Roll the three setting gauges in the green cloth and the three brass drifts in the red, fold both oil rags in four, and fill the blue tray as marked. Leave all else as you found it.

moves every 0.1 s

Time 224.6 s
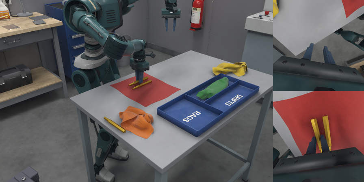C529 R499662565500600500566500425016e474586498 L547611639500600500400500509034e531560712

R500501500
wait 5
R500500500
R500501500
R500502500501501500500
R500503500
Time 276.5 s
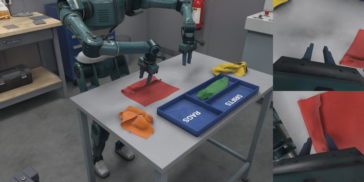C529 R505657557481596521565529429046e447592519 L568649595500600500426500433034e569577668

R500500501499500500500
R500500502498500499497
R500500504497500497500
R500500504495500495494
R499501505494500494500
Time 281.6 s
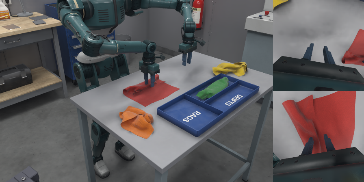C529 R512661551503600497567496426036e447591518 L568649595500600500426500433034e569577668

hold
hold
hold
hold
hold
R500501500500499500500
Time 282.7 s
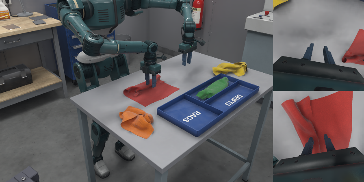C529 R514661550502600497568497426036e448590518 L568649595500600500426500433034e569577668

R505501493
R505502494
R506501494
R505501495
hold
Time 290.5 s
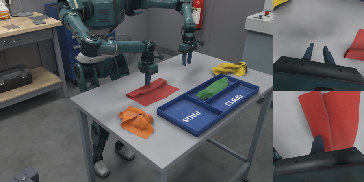C529 R510660552501600500567500426000e445591517 L568649595500600500426500433034e569577668

R500502500
R500502500
hold
hold
R502502498
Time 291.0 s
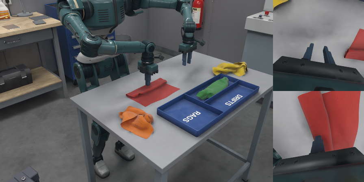C529 R510661552501600500567499426000e445591517 L568649595500600500426500433034e569577668

R504502495
R506502493
R507502492
R507502492
R506502493
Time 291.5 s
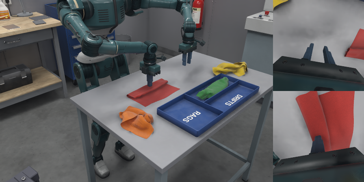C529 R513661549501600500567500426000e447591518 L568649595500600500426500433034e569577668

R506501493
R506501493
R507501493
R507501493
R507501492
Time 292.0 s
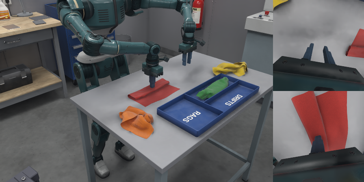C529 R516661545500600500567500426000e448590518 L568649595500600500426500433034e569577668

R506501492
R506502493
R506502493
R506501493
R507502493
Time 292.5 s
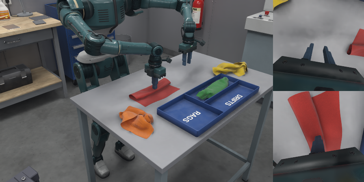C529 R519661542501600500567500426000e449590519 L568649595500600500426500433034e569577668

R507502493
R506501493
R506501493
R506502493
R504502495
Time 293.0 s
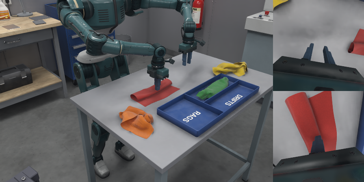C529 R522661538500600500567500426000e451590521 L568649595500600500426500433034e569577668

hold
hold
hold
R500499500
R500495500
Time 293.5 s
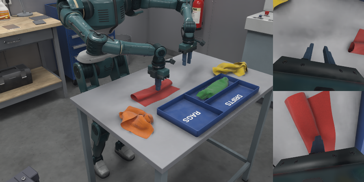C529 R522661538500600500567500426000e452590521 L568649595500600500426500433034e569577668

R500491501
R498489504500499500500
R492491509
R487495514
R486499515
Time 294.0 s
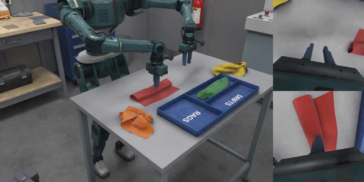C529 R519656541501600500568500426000e450588519 L568649595500600500426500433034e569577668

R488502513
R492506509
R495509506
R497509504
R498506503
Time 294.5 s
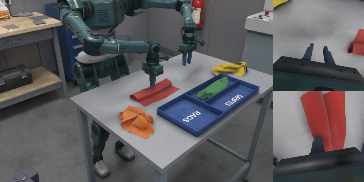C529 R515659545501600500568500426000e448590518 L568649595500600500426500433034e569577668

R499503501
hold
R500500500
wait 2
R500500500500501501500
hold
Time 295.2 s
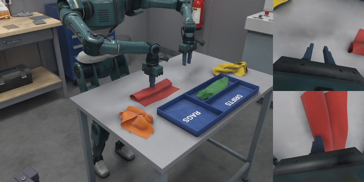C529 R515660546500600500567500426000e448590518 L568649595500600500426500433034e569577668

R500501500
R500502499
R500503500
R500502500
R500502500
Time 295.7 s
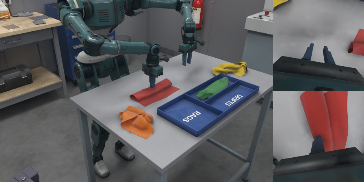C529 R515661546500600500567500426000e448590519 L568649595500600500426500433034e569577668

hold
R502502497
R504502494
R506502493
R506502493
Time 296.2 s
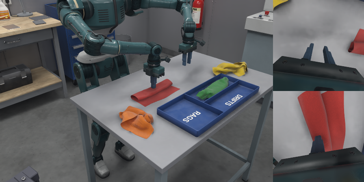C529 R517661544500600500567500426000e449590519 L568649595500600500426500433034e569577668

R507502492
R507502492
R506502492
R506502493
R506502493
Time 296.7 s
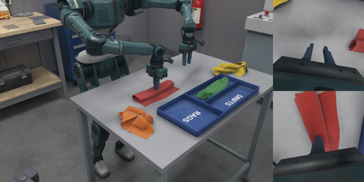C529 R520661540499600500567501426000e451590520 L568649595500600500426500433034e569577668

R506502492
R507502492
R507502492
R506502493
R506502493
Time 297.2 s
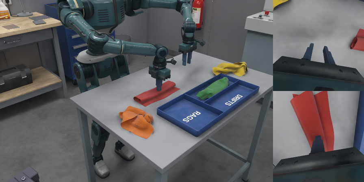C529 R524661536499600500567500426000e453590522 L568649595500600500426500433034e569577668

R507502493
R507502492
R506502493
R506502493
R506502493
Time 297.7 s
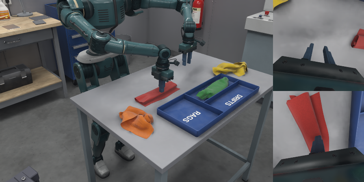C529 R527661533499600500567501426000e455589523 L568649595500600500426500433034e569577668

R506502493
R504502495
hold
hold
hold
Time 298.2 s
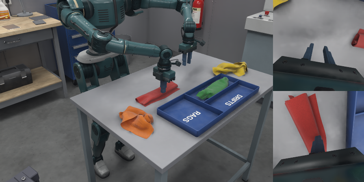C529 R528661531499600500567501426000e456589524 L568649595500600500426500433034e569577668

hold
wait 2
R499499500
R499495500
R499491501500500499500
R497489503
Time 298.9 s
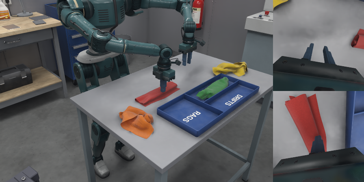C529 R528659532500600500567500426000e456588524 L568649595500600500426500433034e569577668

R491492509
R486495514
R485499516
R487502514
R491507511
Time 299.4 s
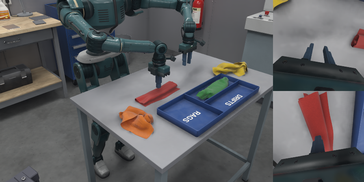C529 R522657538501600500567500426000e451588520 L568649595500600500426500433034e569577668

R494509507
R497508504
R498506502
hold
hold
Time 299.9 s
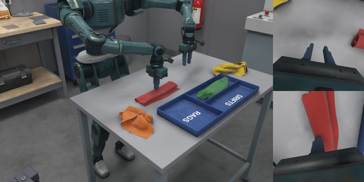C529 R520660540500600500567500426000e450589520 L568649595500600500426500433034e569577668

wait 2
R501501500
hold
R501502500
R500502499
R500502500
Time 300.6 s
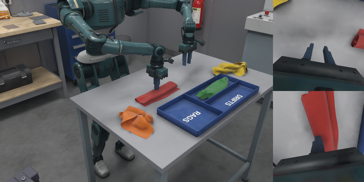C529 R521661540500600500567500426000e451590520 L568649595500600500426500433034e569577668

R500503500
hold
R501502499
R503502496
R506502493
